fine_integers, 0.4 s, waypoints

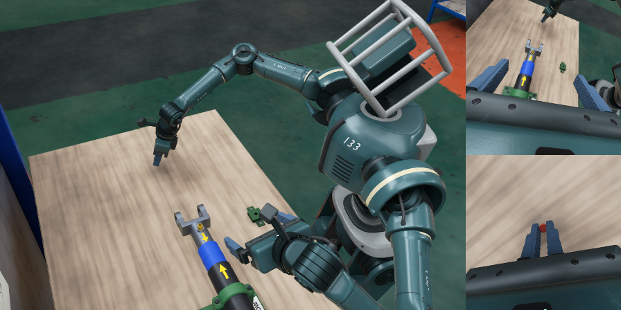R 605 -325 39, 31 -7 -95, -16 -99 2, 12. L 414 280 358, 23 -82 -52, -95 -32 7, 110. Base. Camera 573 798 1021, -15 -74 -66, -98 19 2
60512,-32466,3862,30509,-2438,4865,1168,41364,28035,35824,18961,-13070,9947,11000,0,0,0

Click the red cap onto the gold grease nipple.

56474,-18739,10752,31143,1775,4585,4,41338,28072,35829,18960,-13069,9951,11000,0,9,3
